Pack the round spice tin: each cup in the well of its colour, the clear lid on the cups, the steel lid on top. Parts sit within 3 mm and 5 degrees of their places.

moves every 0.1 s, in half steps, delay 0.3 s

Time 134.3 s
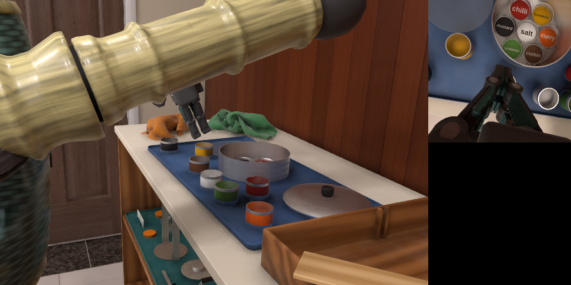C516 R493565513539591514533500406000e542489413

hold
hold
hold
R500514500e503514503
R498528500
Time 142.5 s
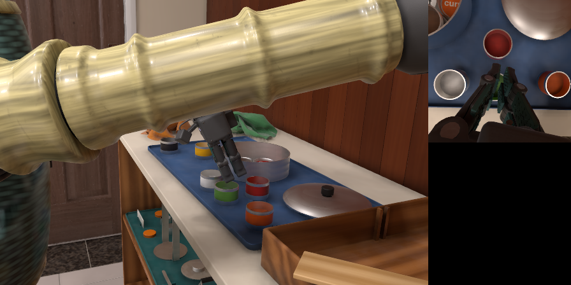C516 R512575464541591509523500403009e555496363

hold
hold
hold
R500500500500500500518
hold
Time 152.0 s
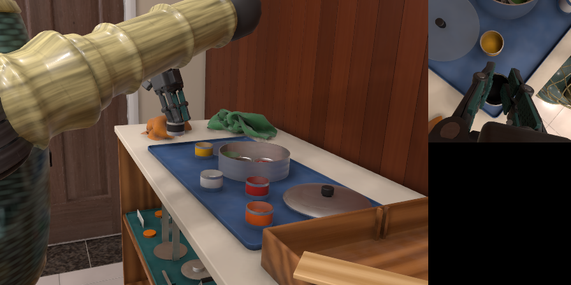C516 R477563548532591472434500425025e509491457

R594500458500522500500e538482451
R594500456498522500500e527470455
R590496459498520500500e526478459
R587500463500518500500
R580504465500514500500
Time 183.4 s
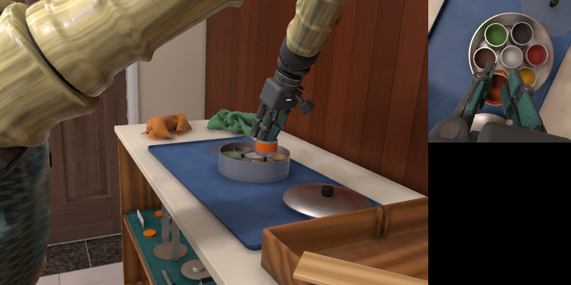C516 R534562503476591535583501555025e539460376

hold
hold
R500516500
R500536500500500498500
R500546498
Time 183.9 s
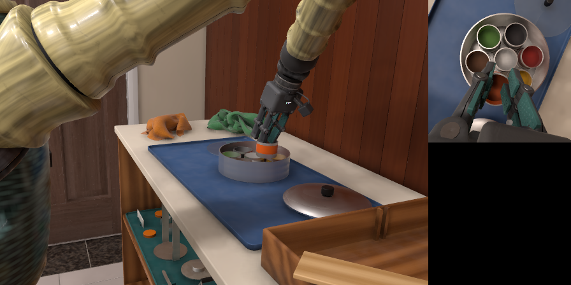C516 R534563504476590535584501554025e539461376

R500546498
R498540500500500498500
R498532500
R498520500
R500512500
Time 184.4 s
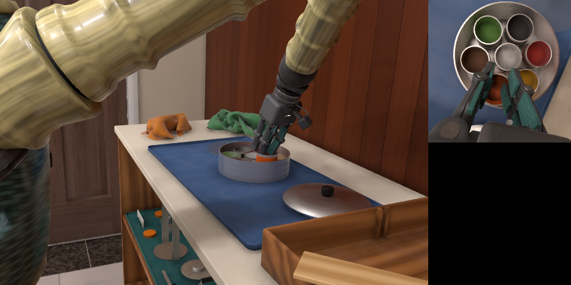C516 R534573504477591536584500554025e541465379

R500506500
hold
hold
R500500500502500500490
R500500500502500500490
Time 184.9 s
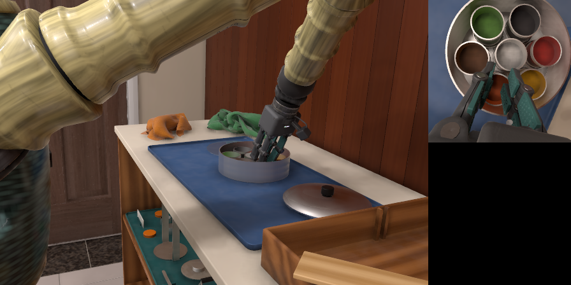C516 R534577504478591536584499554025e542466380

R500500500500500500487
hold
hold
hold
R500488500
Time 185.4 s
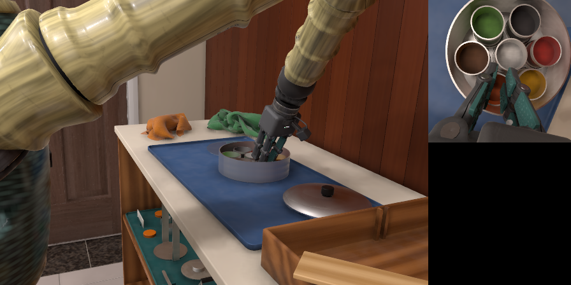C516 R534578504478590536584499554009e542466380

R500466500
R497452503
R496450509499500498500
R492462533495496497500
R485478566489494493500
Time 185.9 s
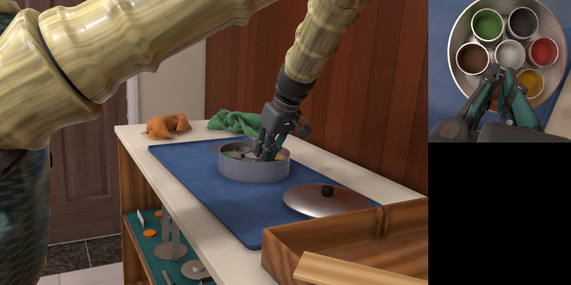C516 R534574504478590536584499554009e541465379

R479492590485492492500
R475496599486490491500
R476498597484488488500
R477498597485488486500
R475500599485488486500
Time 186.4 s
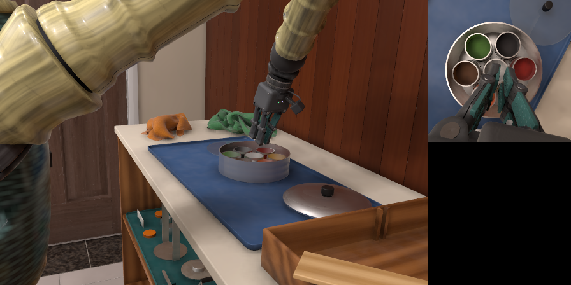C516 R531566519480594527581500559009e534461399

R475500599485488486500
R476504597485488486500
R474512595487488485500
R477524583489490485500
R483538564491492488500e471564573
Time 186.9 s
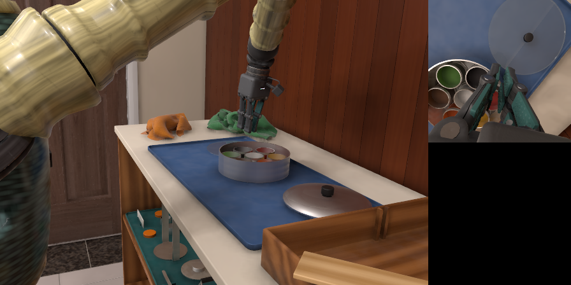C516 R525565543488599512574500567009e522464426

R490542543494494492500
R498538518497496495500
R499522504
R498508500
hold
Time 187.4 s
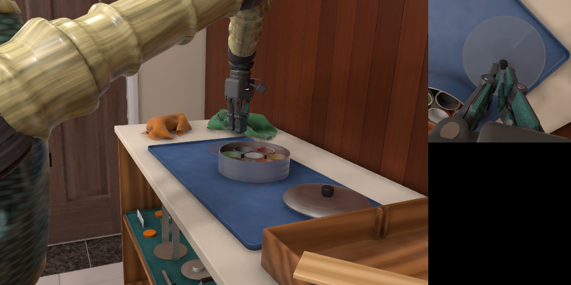C516 R520573563498600500568501573009e511479450

hold
R500500500
hold
hold
R500502498
hold
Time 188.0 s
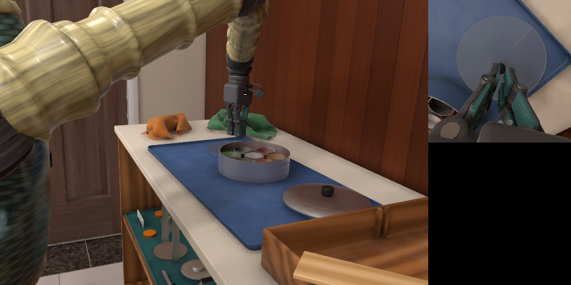C516 R520576564500600500567500574009e510481451

hold
hold
R500512502500498500540
R499524504
R497536505
R497540503
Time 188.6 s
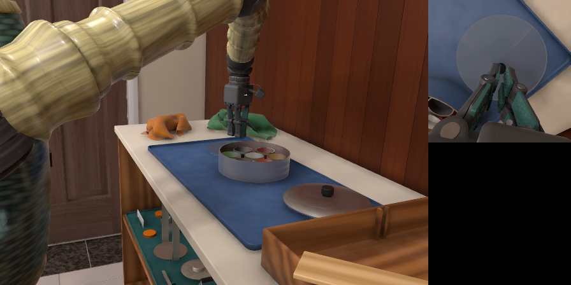C516 R520576564500600500567500574009e511481451

R498532501
R500520500
hold
R500502500
hold
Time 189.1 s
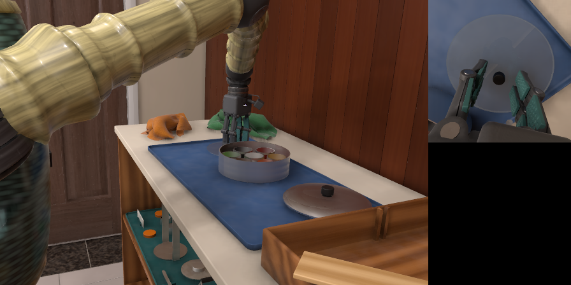C516 R519585565499600500567500574049e511486453

hold
R500500500500500500460
R500500498500500500460
R500500500500500500460
R500498500500500500476
hold
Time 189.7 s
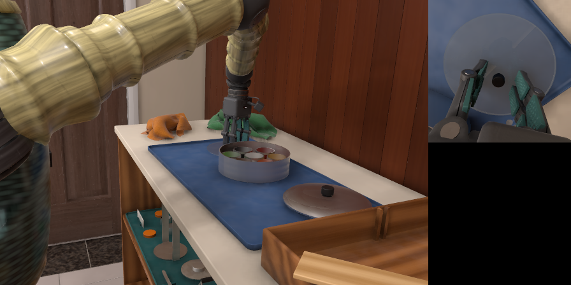C516 R520586565500600500567500574041e511486454

hold
R500486500
R500462500
R500436498
R501418496
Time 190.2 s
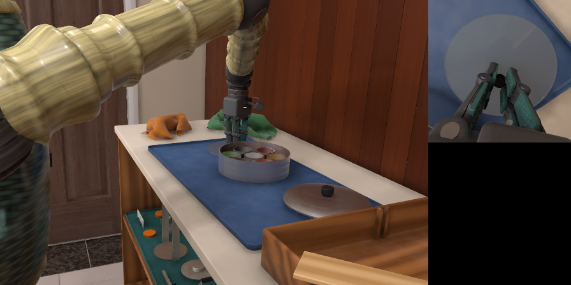C516 R520585565500600500567500574016e511486453

R503424488
R503448476
R509472453
R517488426
R519496408e533448428
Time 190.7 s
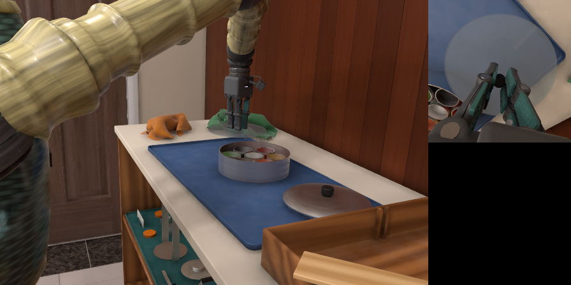C516 R520569563500600500567500574016e511478450

R519498402
R519498402
R519500400
R521500402
R519498410
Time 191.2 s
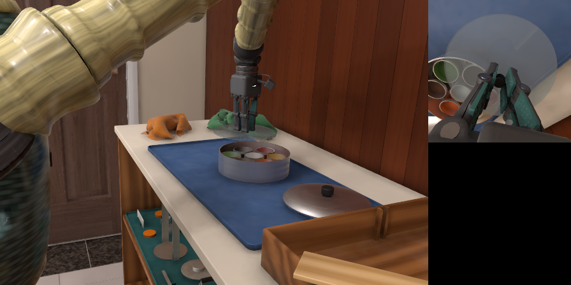C516 R524567541500600501567499574016e518465433

R513500427
R509504453
R505506477
hold
hold
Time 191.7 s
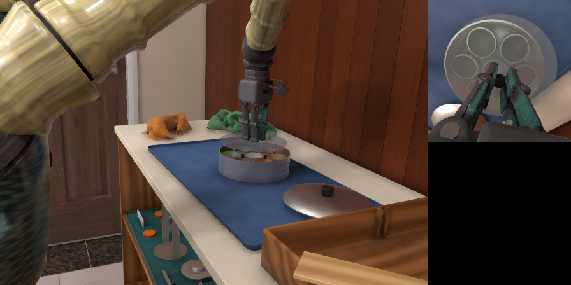C516 R529567518500600501567500574016e525456412

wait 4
R498498500
hold
hold
hold
R502514500
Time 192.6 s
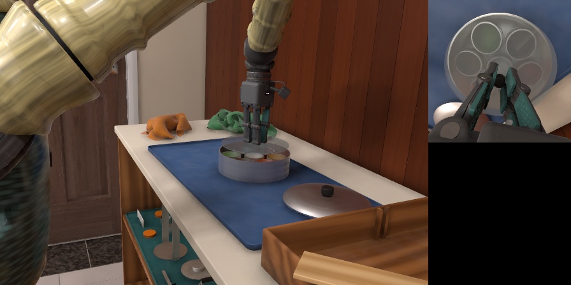C516 R529568516500600500567500574016e526455410

R504526499
R502530499500500502500
R500526498
R500518500
R500512500
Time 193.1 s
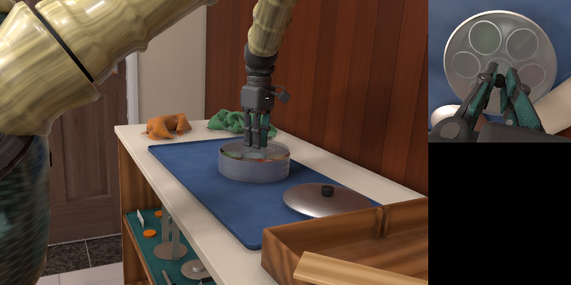C516 R529571516499600500567500574016e526457411

R502508500
hold
hold
R500500500
R498494500500500498500
hold
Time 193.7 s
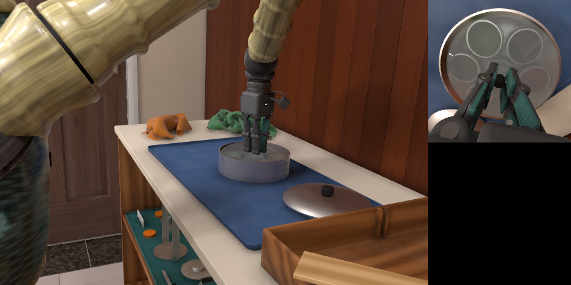C516 R529574516499600500567500574016e527459412

R496494499
hold
hold
R500504500
R500510498
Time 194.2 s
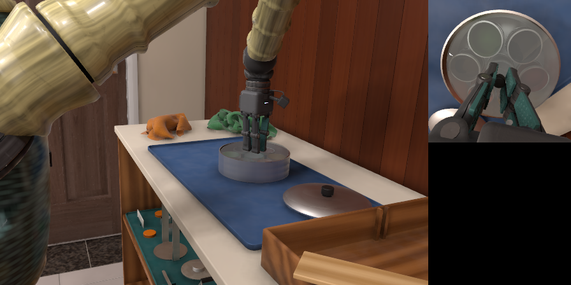C516 R529573516500600501567500574016e527458411

R500510498
R500506500
R500504500500500498500
hold
hold
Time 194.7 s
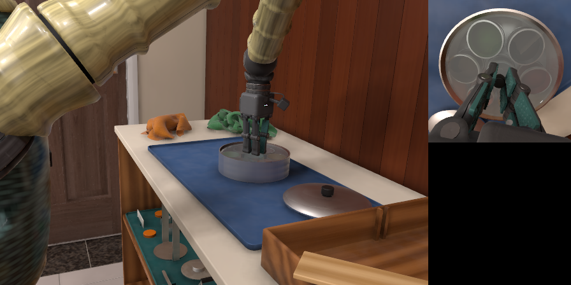C516 R529575515499600500567500574016e527458412

hold
R500500500500500500534
hold
hold
hold
hold
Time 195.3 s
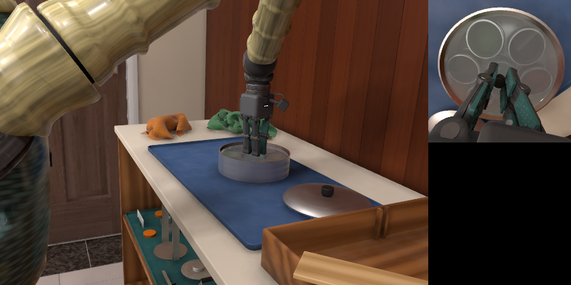C516 R529575515500600500567500574019e527458412

hold
R500490500
R500470500
R509462488
R525468465
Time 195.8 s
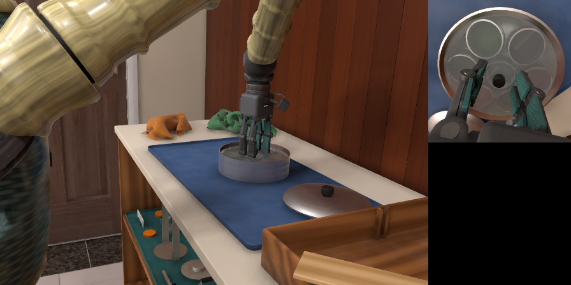C516 R529575515500600500567500574050e527458412

R540482442
R550492425
R556498417
R559500415
R557500415
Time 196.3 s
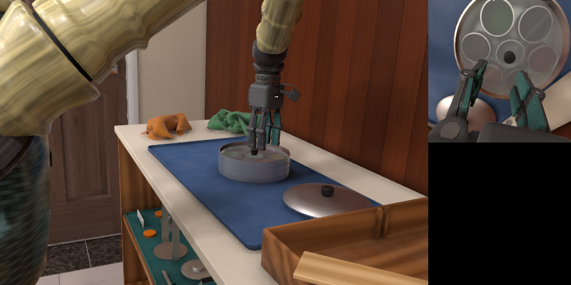C516 R535568506500600500567500574050e528454403

R557500415
R556500417
R558500417
R556502418
R551504423
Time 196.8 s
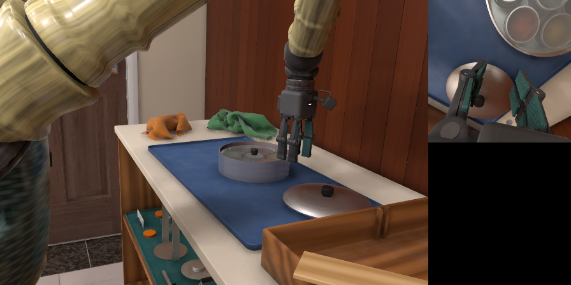C516 R551568483500600501567500574050e534454381

R541508440
R526512461
R512510482
R503504495
hold
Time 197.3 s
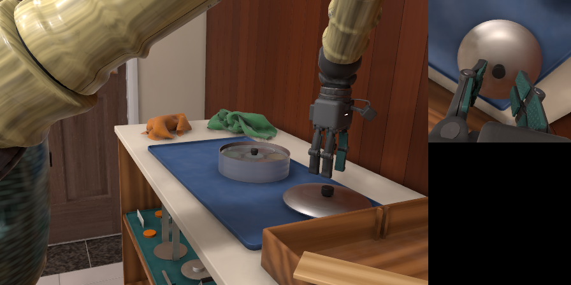C516 R565570462500600501567500574050e538456361

hold
hold
R499516504
R498532508
R498540508
R499538506
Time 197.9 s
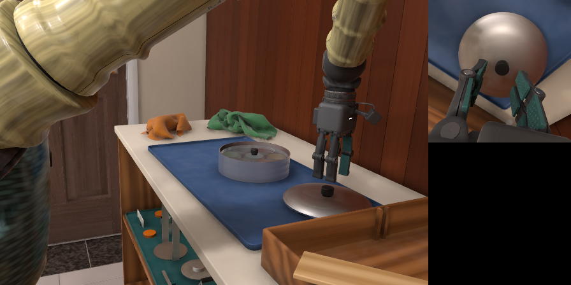C516 R566571462500600500567500574050e538457360

R498528501
R498518500
R500508500
hold
hold
